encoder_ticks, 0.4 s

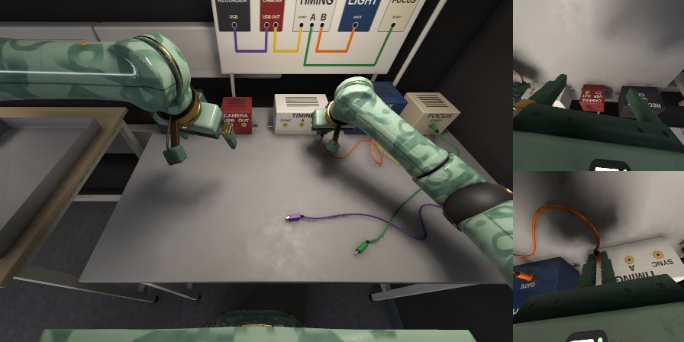R joints 63 31 -50 91 67 -101 73, 643 -210 56, 53 -2 -85, 1 100 -2, 10. L joints 113 38 -99 121 101 -89 97, 496 112 158, 41 -10 -90, 26 97 1, 110. Torso joints 285. Base. Head 0 52. Camera 163 0 463, 61 0 -79, 0 -100 0
2764,2402,1481,3088,2807,895,2884,10,3336,2484,921,3420,3200,1030,3148,110,285,0,0,2048,2049,2641

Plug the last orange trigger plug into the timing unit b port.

2774,2386,1480,3055,2799,910,2866,0,3335,2484,921,3420,3200,1030,3148,110,285,0,0,2048,2049,2641
